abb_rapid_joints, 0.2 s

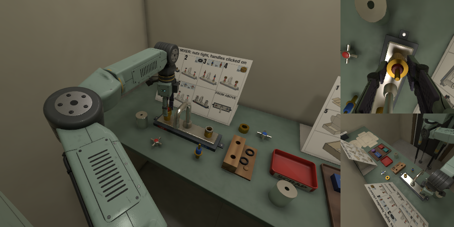R joints -77 109 93 79 71 91 -108, 700 345 86, 0 0 -100, 96 28 0, 39. Torso joints 584. Base. Head 31 40. Camera 229 44 524, 66 40 -64, 52 -86 0
MoveAbsJ [-76.6,108.5,92.8,78.8,71.2,91.0,-108.1], vmax, fine, tool0;
g_MoveTo 38.9;
Set_torso [583.8];
Set_base [0.0,0.0,0.0];
Set_head [31.2,39.6];

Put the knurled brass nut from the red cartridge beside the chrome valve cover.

MoveAbsJ [-76.5,110.6,95.3,78.9,68.7,89.0,-135.4], vmax, fine, tool0;
g_MoveTo 25.0;
Set_base [0.1,0.1,0.0];
